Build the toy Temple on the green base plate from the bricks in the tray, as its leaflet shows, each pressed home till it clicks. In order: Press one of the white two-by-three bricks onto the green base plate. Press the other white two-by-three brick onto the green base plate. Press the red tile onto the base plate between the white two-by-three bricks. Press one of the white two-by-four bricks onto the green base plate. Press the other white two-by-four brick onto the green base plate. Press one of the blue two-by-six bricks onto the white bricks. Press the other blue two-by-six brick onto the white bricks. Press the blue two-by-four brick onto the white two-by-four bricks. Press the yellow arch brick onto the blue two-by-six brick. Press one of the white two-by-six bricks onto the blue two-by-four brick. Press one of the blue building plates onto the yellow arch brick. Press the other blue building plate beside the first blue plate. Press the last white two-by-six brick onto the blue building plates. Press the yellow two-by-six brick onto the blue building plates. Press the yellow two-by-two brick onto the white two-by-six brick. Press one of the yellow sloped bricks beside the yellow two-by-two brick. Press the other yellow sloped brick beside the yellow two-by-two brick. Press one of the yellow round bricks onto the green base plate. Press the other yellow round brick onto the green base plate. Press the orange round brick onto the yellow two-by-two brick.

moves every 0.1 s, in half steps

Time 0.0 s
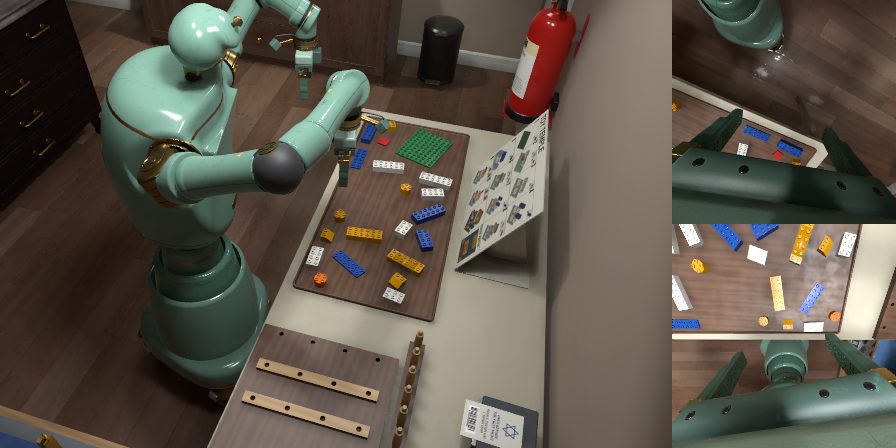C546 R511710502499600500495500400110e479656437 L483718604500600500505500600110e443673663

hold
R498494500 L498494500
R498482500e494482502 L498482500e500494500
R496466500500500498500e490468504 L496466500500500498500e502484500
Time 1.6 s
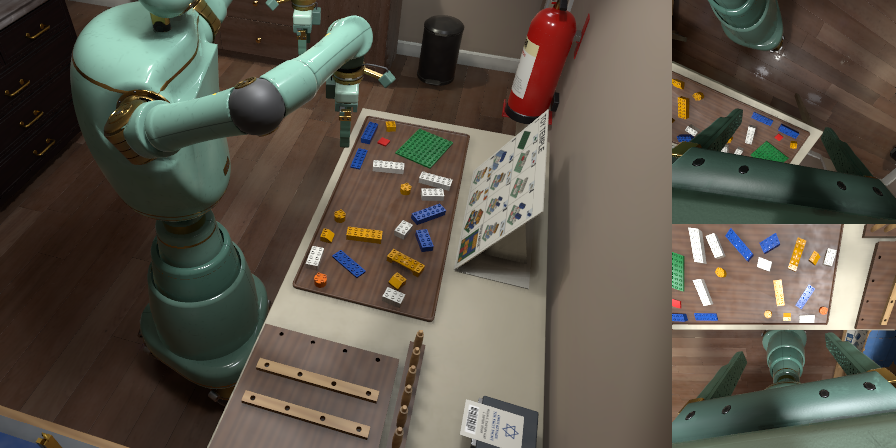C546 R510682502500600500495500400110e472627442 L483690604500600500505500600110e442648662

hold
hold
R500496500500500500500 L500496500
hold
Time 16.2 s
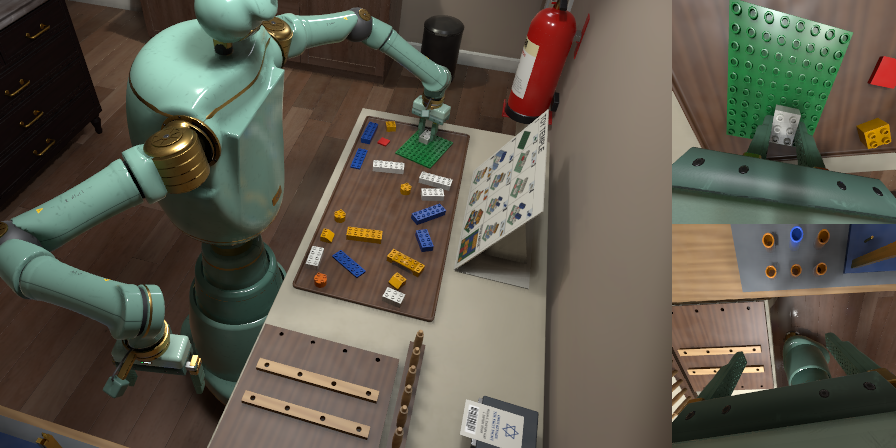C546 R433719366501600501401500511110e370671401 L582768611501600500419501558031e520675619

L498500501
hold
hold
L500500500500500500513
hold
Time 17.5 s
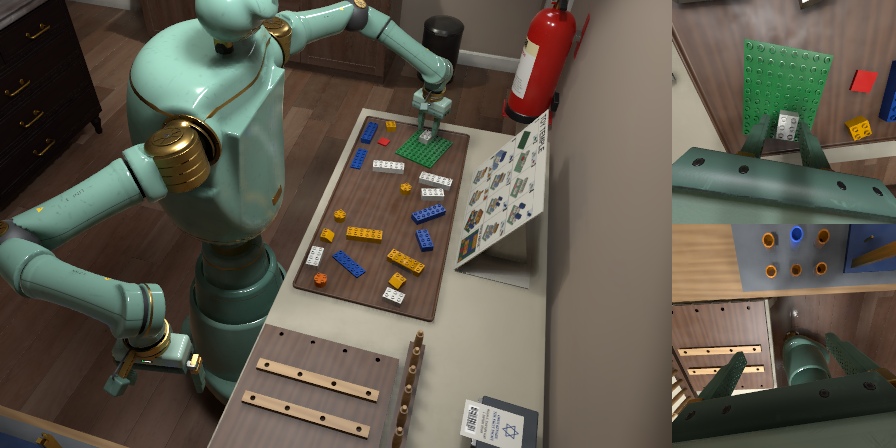C546 R433719366500600500401500511110e370671401 L580757603502600501424501565040e517670622

L476488405503524497500
L475492399503526497500
L474492397503526497500
L476494397501526498500
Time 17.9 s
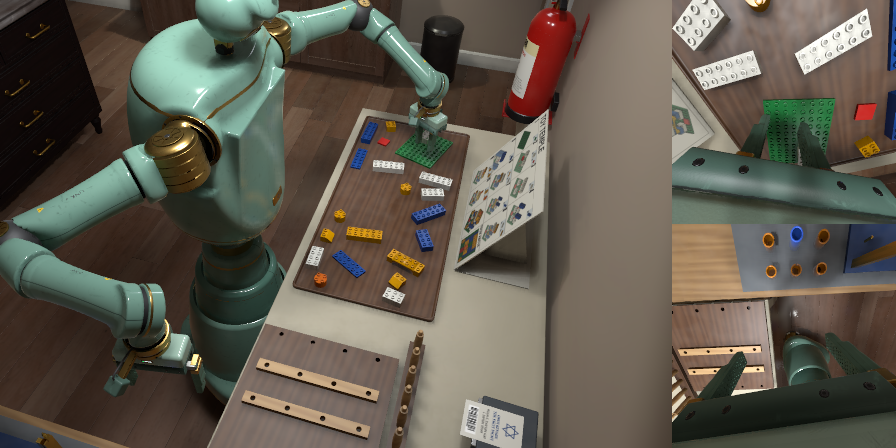C546 R433719366500600500401500511110e370671401 L574755581505600503438500578040e520668620

L476494397501524498500
L475494399503524497500
L475494399503526497500e536494455
L475494399501526496500e536496449
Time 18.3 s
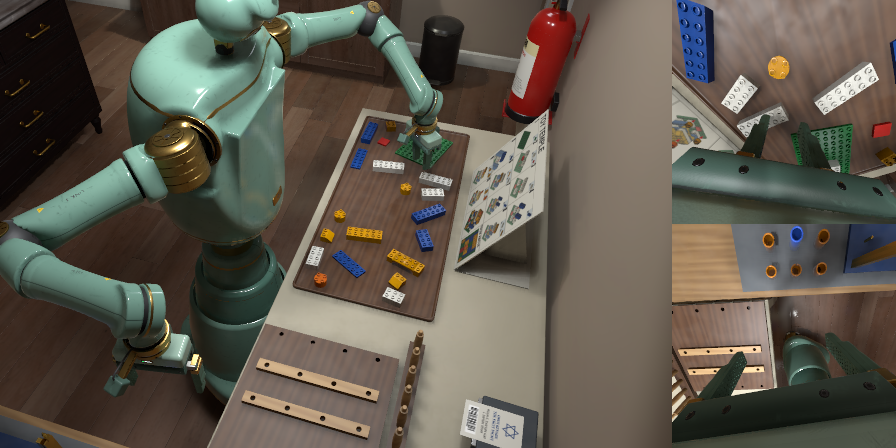C546 R433719366500600500401500511110e370671401 L569754561508600504452500588040e527668612

L474492397501524496500e535498445
L476492397501524496500e537498436
L476496397501526496500
L477498399501526496500
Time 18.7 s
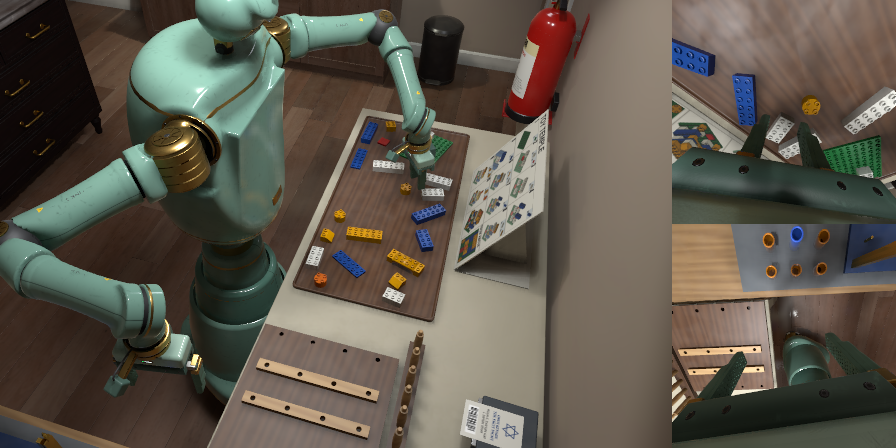C546 R433719366500600500401500511110e370671401 L563753536512599504472500596040e535667598

L474500397501526498500
L474500397499524496500
L474502397499524496500
L474504397501526496500
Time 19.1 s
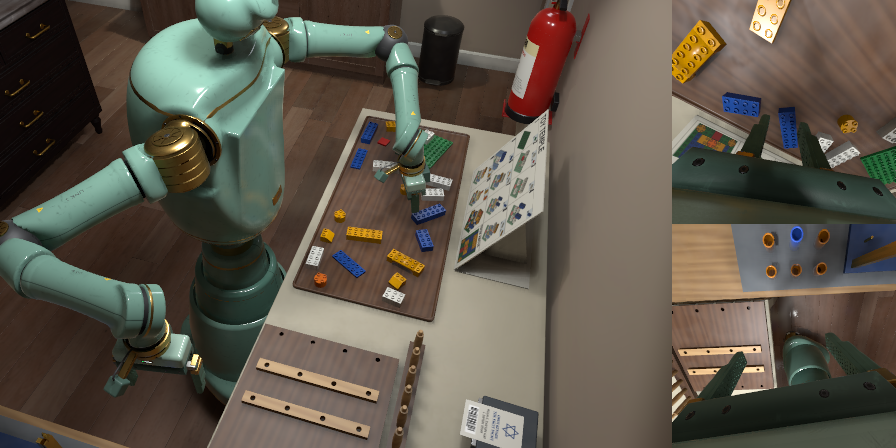C546 R433719366500600500401500511110e370671401 L558754513515599502491500600040e540669581

L474504397501526496500
L474504397498526494500
L474504397498526494500
L474506397499526496500
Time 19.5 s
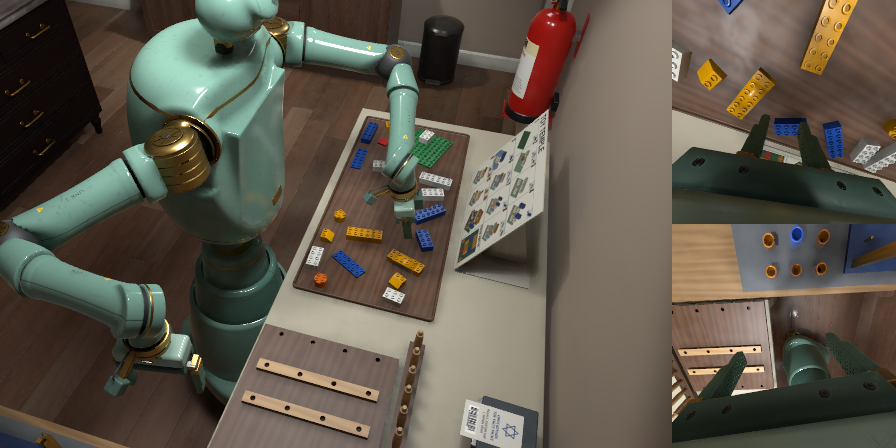C546 R433719366500600500401500511110e370671401 L552755490519598498511500599040e541672561

L474506397499524496500
L474504397498524494500
L474504397498526494500
L474504397497526495500e468514413
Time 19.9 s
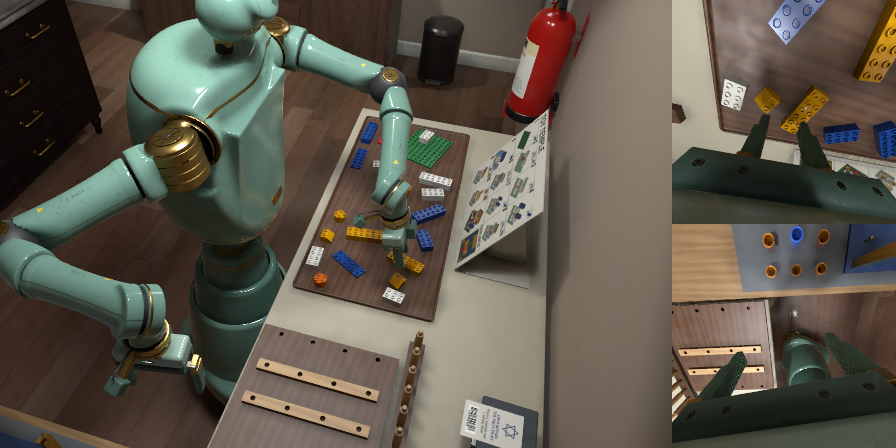C546 R433719366500600500401500511110e370671401 L546756467521598494529499596040e537677541

L476506403497524495500
L478508413497522497500
L484512432497518497500
L491518459499512496500
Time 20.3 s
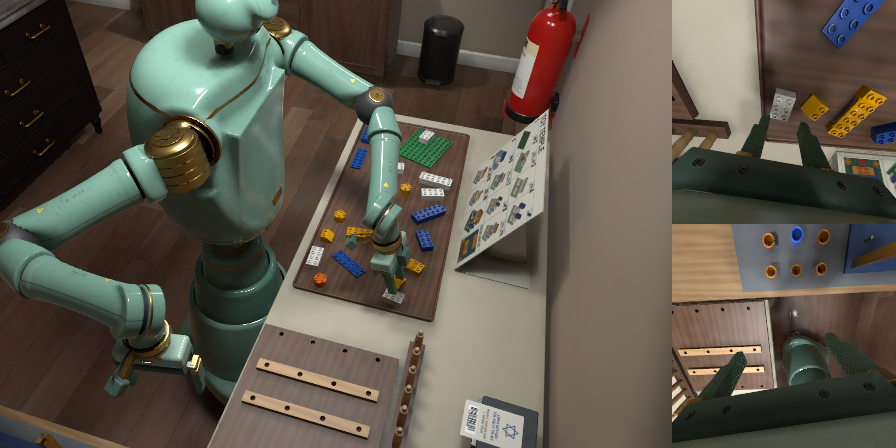C546 R433719366500600500401500511110e370671401 L542759450523597490543499590040e528681525

L497516480499508498500
hold
L502500499498500499500
hold
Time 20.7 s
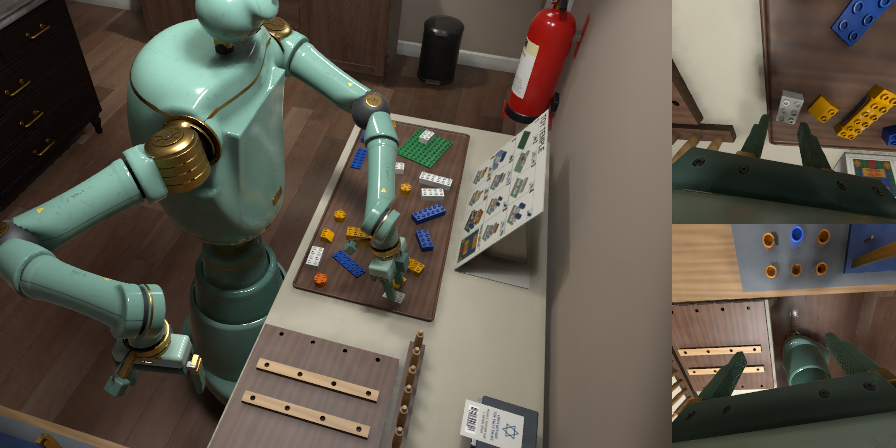C546 R433719366500600500401500511110e370671401 L541760448523597489545500589040e526683523

hold
L500508506
L498516509
L498526507
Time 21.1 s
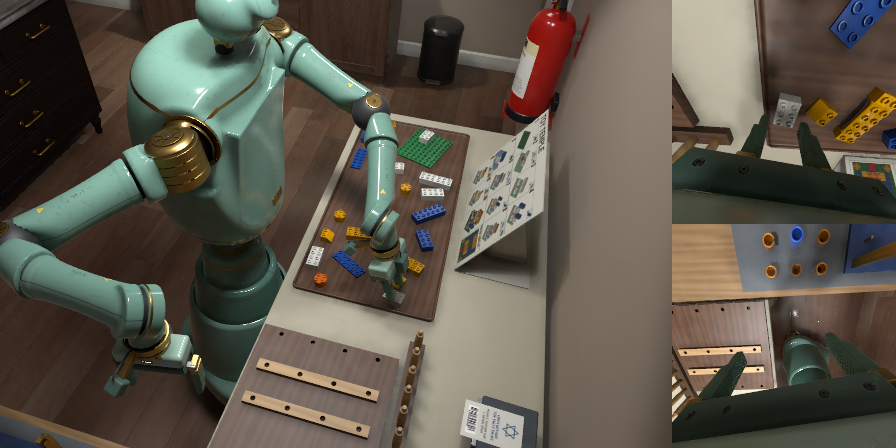C546 R433719366500600500401500511110e370671401 L541763449523597488545500589040e526684523

L499534502
L498528501
L499518502
L501508502
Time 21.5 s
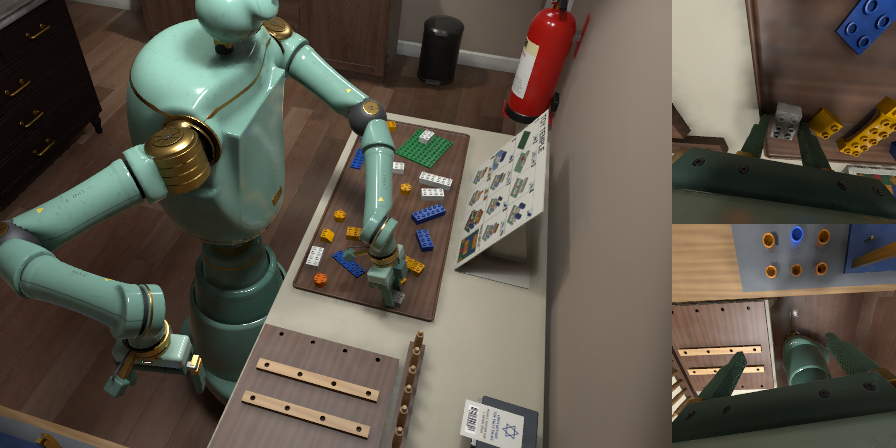C546 R433719366500600500401500511110e370671401 L541768449523597489545500589040e525687523

hold
L500500500
L500500500500502500460
hold
hold
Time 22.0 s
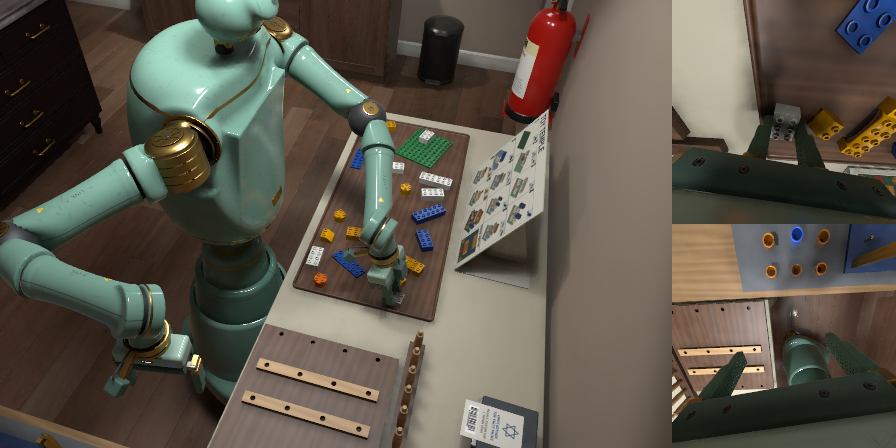C546 R433719366500600500401500511110e370671401 L541769449523597488546500589031e524688523

hold
L500496500
L501484502
L499468504
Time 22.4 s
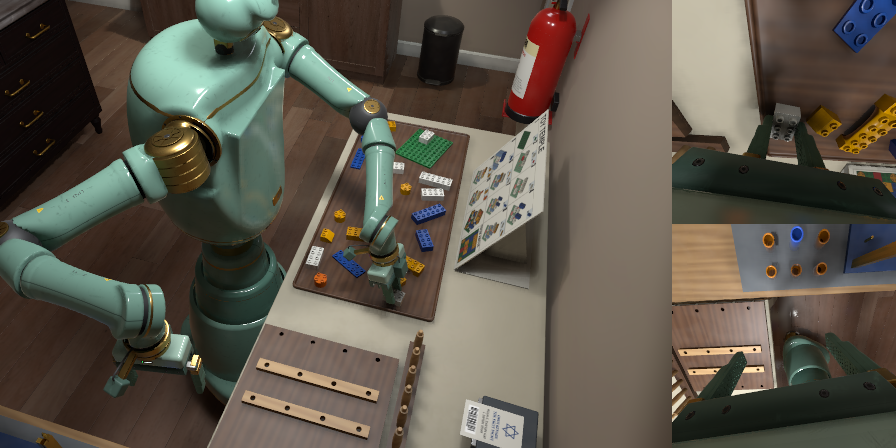C546 R433719366500600501401500511110e370671401 L541766449523597488546500589031e525687523

L502450516500508500500
L507442533501518502500e541456545
L514460567501528502500e551462573
L521484594502532501500
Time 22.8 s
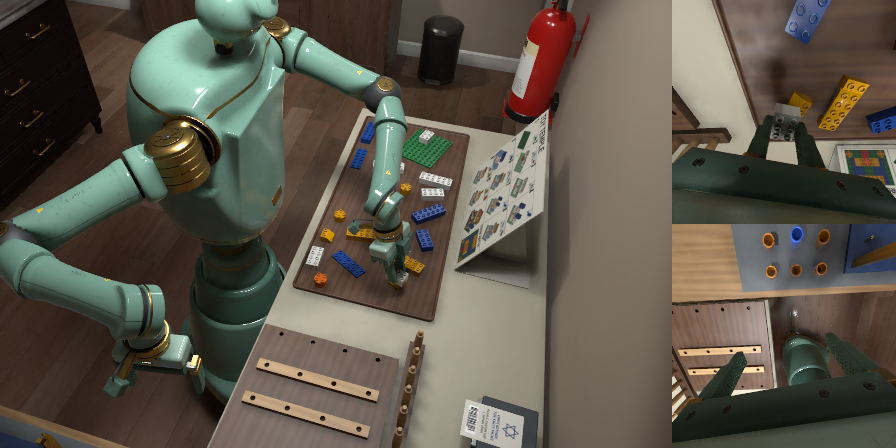C546 R433719366500600501401500511110e370671401 L543757460521596484559500580031e534679534

L523498608502534501500
L521500610501536502500
L521500608501536502500
L521502608502536501500
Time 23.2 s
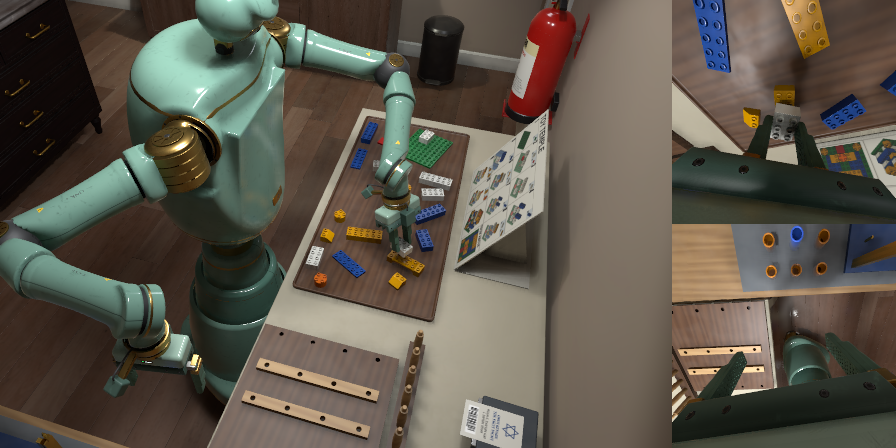C546 R433719366500600501401500511110e370671401 L548756483516596479579500562031e541677560

L521502610502536501500
L521502610502534501500
L521502610502534501500
L521502608501536502500
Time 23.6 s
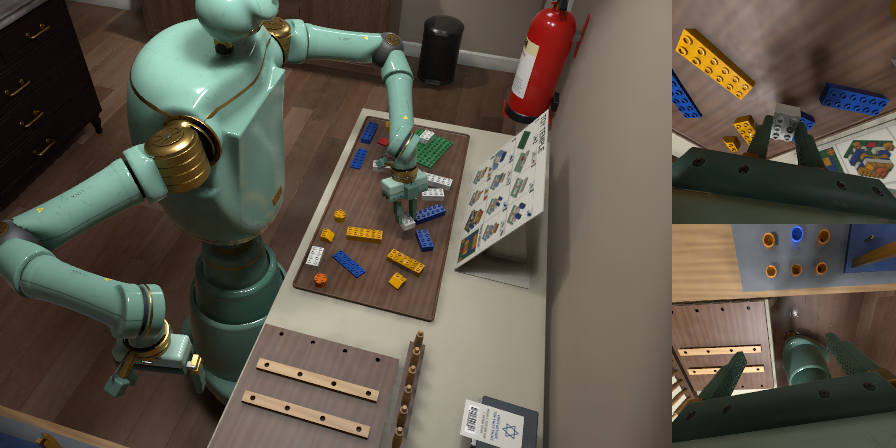C546 R433719366500600501401500511110e370671401 L553757504511597477591500542031e539676584

L521500608501536502500e472486595
L521500608501534502500e468484587
L519500609500536500500e464488580
L519502609502536499500
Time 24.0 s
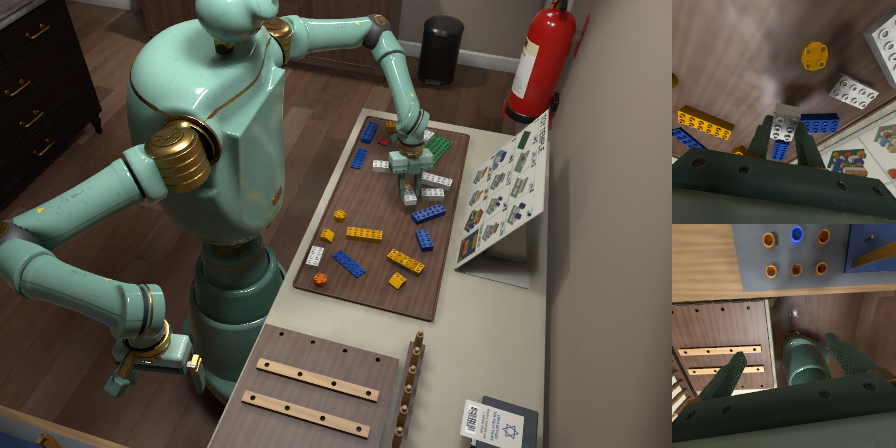C546 R433719366500600501401500511110e370671401 L558757531503596474599500513031e531673604

L521500608502536501500
L521500608501536502500
L521500608500534500500
L519500609502534499500
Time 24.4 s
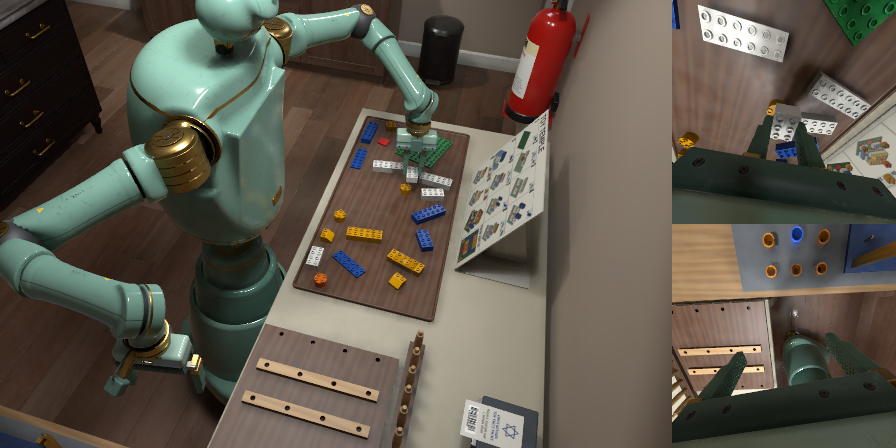C546 R433719366500600501401500511110e370671401 L562757551497596474599500490031e522672617

L518502607502536501500
L520504606501536502500
L521506608500536500500
L520510606500536500500
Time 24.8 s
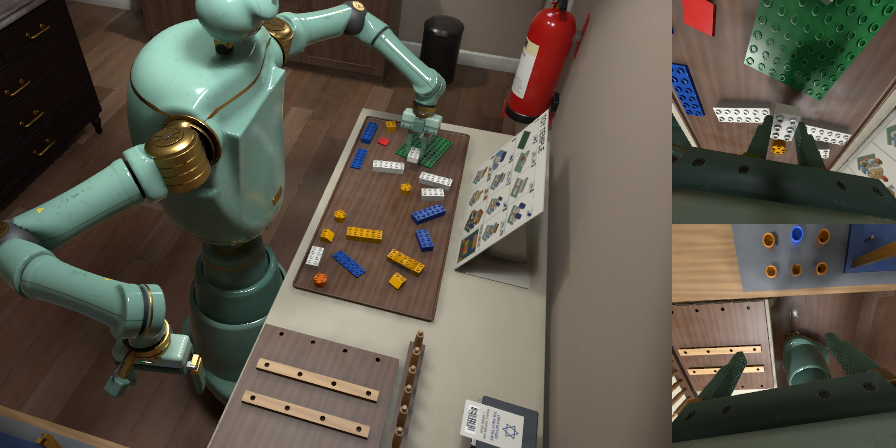C546 R433719366500600500401500511110e370671401 L567758578490597476592500460031e516673623

L518516597500532500500e498502501
L516520583502528499500
L511524555502522499500
L504526530502514499500
